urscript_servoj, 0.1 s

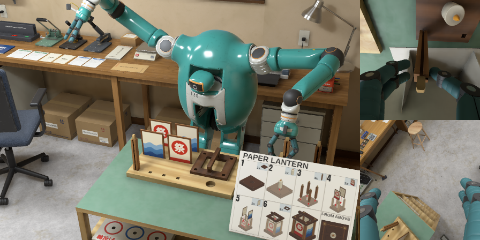R joints 42 120 1 97 -83 88 -25, 405 -522 525, 59 -29 -75, -68 -68 -28, 126, tips 0 -75 146, 12 74 147, -12 74 147. L joints 69 103 -68 111 -89 56 121, 456 445 183, 38 -2 -92, -2 100 -3, 31, tips 0 24 145, 12 -24 147, -12 -24 146. Torso joints 481. Base. Camera 1924 715 1221, -78 -37 -51, -41 91 -3
servoj([0.7285, 2.0896, 0.0227, 1.6881, -1.4413, 1.5304, -0.4435]) # right
rq_move(0) # right
set_thumb([0.000, -0.075, 0.146]) # right
set_index([0.012, 0.074, 0.147]) # right
set_middle([-0.012, 0.074, 0.147]) # right
servoj([1.2068, 1.7987, -1.1948, 1.9403, -1.5517, 0.9704, 2.1048]) # left
rq_move(192) # left
set_thumb([0.000, 0.024, 0.145]) # left
set_index([0.012, -0.024, 0.147]) # left
set_middle([-0.012, -0.024, 0.146]) # left
set_torso([0.481])
set_base([0.000, 0.000, 0.0000])

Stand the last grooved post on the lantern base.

servoj([0.7304, 2.0891, 0.0213, 1.6883, -1.4418, 1.5311, -0.4436]) # right
servoj([1.2095, 1.8008, -1.1920, 1.9411, -1.5484, 0.9752, 2.1037]) # left
rq_move(191) # left
set_thumb([0.000, 0.025, 0.145]) # left
set_base([0.000, 0.000, -0.0002])
